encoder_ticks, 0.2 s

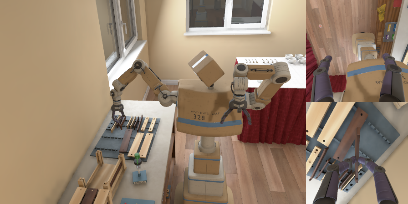R joints 47 145 -102 101 -37 28 115, -70 -665 182, 10 -4 -99, 53 -84 9, 0, tips 0 -8 145, 0 9 146. L joints 152 16 -94 108 -84 60 -88, 250 132 438, 0 0 -100, 0 -100 0, 126, tips 0 75 146, 0 -74 147. Torso joints 532. Base. Camera 1462 -80 1271, -85 -17 -50, -16 98 -6
2580,3696,884,3200,1629,2370,3352,0,0,-8,145,0,9,146,3774,2233,977,3271,1093,2727,1052,126,0,75,146,0,-74,147,532,0,0,2048

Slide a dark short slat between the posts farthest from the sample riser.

2520,3656,1005,3246,1620,2366,3338,0,0,18,129,0,-30,118,3774,2234,976,3271,1093,2727,1051,126,0,75,146,0,-74,147,532,0,0,2048
